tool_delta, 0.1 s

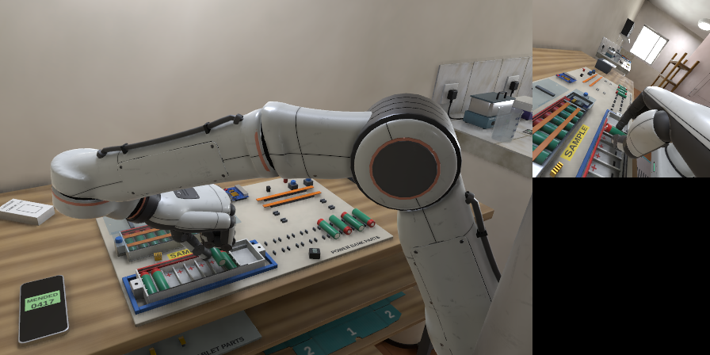R -80 476 650, 19 95 25, 85 -29 44, 2, tips 21 51 177, 23 84 178, 10 64 89, -14 61 80, -31 59 72. Base. Camera 1360, 2 45 89, 100 -4 0

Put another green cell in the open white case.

R498499505500499500498t501508498i500492498m500500500r500500500l501500500 B500500500
